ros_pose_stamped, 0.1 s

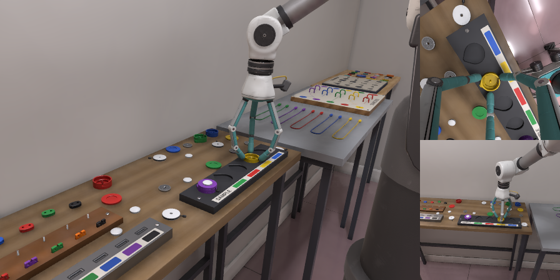R 383 -410 32, 0 0 -100, -52 85 0, 41, tips 0 -26 199, 24 15 199, -22 13 199. Base. Camera 21 338 374, 51 -78 -35, -82 -56 6
pose: {position: {x: 0.3828, y: -0.4104, z: 0.0323}, orientation: {x: -0.273, y: 0.962, z: -0.002, w: 0.001}}
gripper: {position: 0.0406}
thumb: {thumb_x: 0.0000, thumb_y: -0.0263, thumb_z: 0.1988}
index: {index_x: 0.0239, index_y: 0.0146, index_z: 0.1994}
middle: {middle_x: -0.0219, middle_y: 0.0134, middle_z: 0.1986}
base: {forward: 0.0000, left: 0.0000, turn_left: 0.000}

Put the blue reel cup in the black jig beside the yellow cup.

pose: {position: {x: 0.3879, y: -0.4135, z: 0.0519}, orientation: {x: -0.273, y: 0.962, z: -0.002, w: 0.000}}
gripper: {position: 0.0488}
thumb: {thumb_x: 0.0000, thumb_y: -0.0304, thumb_z: 0.1989}
index: {index_x: 0.0274, index_y: 0.0164, index_z: 0.1996}
middle: {middle_x: -0.0263, middle_y: 0.0152, middle_z: 0.1991}
base: {forward: 0.0001, left: 0.0002, turn_left: 0.000}
